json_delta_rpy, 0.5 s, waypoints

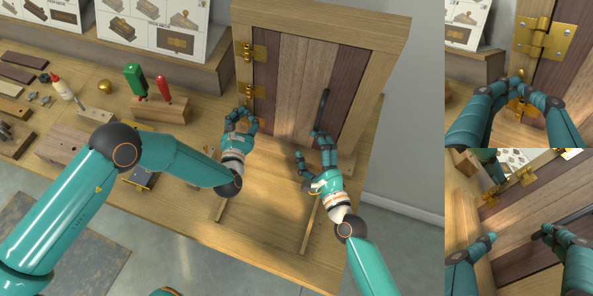R 645 -151 967, 78 63 2, 27 -36 89, 75, tips 0 -46 146, 12 45 146, -12 48 147. L 688 42 973, 98 18 -11, 19 -97 12, 0, tips 0 5 145, 12 -5 146, -12 -6 146. Base. Camera 179 -178 1714, 44 27 -86, 38 -92 -10

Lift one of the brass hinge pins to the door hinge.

{"right": {"position": {"x": 4.0, "y": -0.5, "z": -5.9}, "rotation": {"roll": 0.2, "pitch": 1.4, "yaw": -0.1}, "grip": 0.57, "index": {"index_x": 0.0, "index_y": 36.0, "index_z": -7.0}, "middle": {"middle_x": 0.0, "middle_y": -43.0, "middle_z": -10.2}}, "left": {"position": {"x": 3.4, "y": -3.9, "z": -0.1}, "rotation": {"roll": -0.4, "pitch": -1.2, "yaw": -1.4}, "grip": 0.14, "thumb": {"thumb_x": 0.0, "thumb_y": 13.9, "thumb_z": 0.7}, "index": {"index_x": 0.0, "index_y": -12.6, "index_z": 0.5}, "middle": {"middle_x": 0.0, "middle_y": -11.4, "middle_z": 0.5}}, "base": {"forward": 0.0, "left": -0.4, "turn_left": 0.0}}
